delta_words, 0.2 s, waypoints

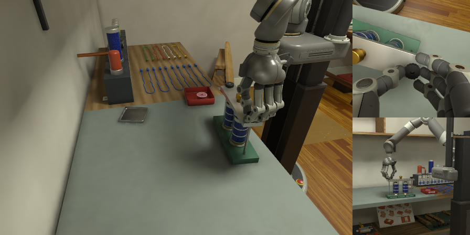R 219 355 554, 0 100 0, 36 0 -93, 25, tips 0 -23 176, 30 16 176, 0 26 178, -30 16 176. Base. Camera 548, -1 56 83, 100 1 0

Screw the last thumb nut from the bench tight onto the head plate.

R right 1 near 2 cw 27 close 15t500509497i500499500m500490497r500500500 B500500500
